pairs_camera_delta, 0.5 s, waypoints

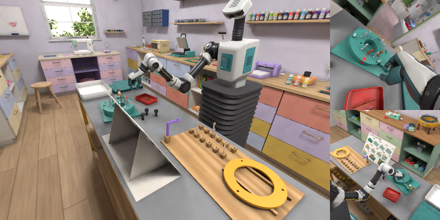R -209 -148 1095, -12 81 57, -93 10 -35, 4, tips 15 33 124, 15 61 125, 7 43 74, -10 40 66, -21 39 59. Base. Camera 504, 1 -89 -46

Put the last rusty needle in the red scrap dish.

position x=-85 y=+18 z=-41 rotation rx=-9.2 ry=+21.7 rz=+10.5 grip=+1 thumb thumb_x=+0 thumb_y=+0 thumb_z=+0 index index_x=+0 index_y=+0 index_z=+0 middle middle_x=-1 middle_y=+0 middle_z=+0 ring ring_x=+0 ring_y=+0 ring_z=+0 little little_x=+0 little_y=+0 little_z=+0 | base forward=+0 left=+0 turn_left=+0.0
